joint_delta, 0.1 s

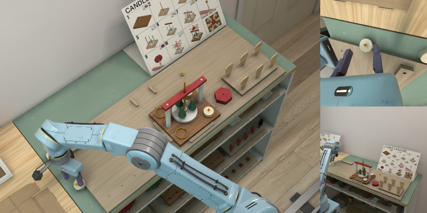R joints -26 53 8 58 -19 96 71, 584 349 57, -29 14 -95, 92 33 -23, 52. Torso joints 451. Base. Camera -111 452 1400, 44 -32 -84, -65 -76 -5

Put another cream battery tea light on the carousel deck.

R511497514545521444516500 B500500500
